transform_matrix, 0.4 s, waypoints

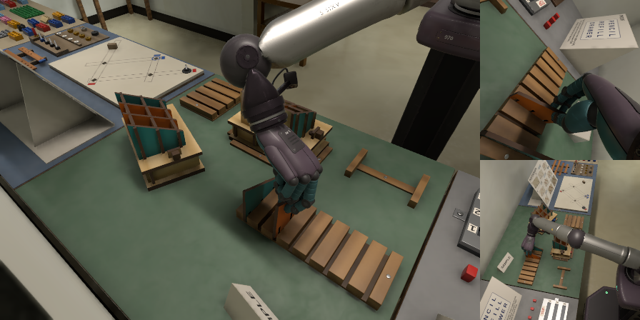R 719 -107 870, 23 0 -97, 0 100 1, 1, tips 15 39 124, 24 54 126, 5 55 125, -10 42 57, -22 41 52. Base. Camera 1015 41 1277, -55 -47 -69, -63 78 -2
matrix: -0.974 0.001 0.228 0.719 0.002 1.000 0.005 -0.107 -0.228 0.005 -0.974 0.870; gripper: 0.001; thumb: 0.015 0.039 0.124; index: 0.024 0.054 0.126; middle: 0.005 0.055 0.125; ring: -0.010 0.042 0.057; little: -0.022 0.041 0.052
base: 0.000 0.000 0.000

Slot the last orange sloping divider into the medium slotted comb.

matrix: -0.974 0.000 0.228 0.699 0.001 1.000 0.004 -0.126 -0.228 0.004 -0.974 0.966; gripper: 0.000; thumb: 0.017 0.058 0.117; index: 0.021 0.043 0.121; middle: 0.005 0.046 0.121; little: -0.021 0.042 0.051
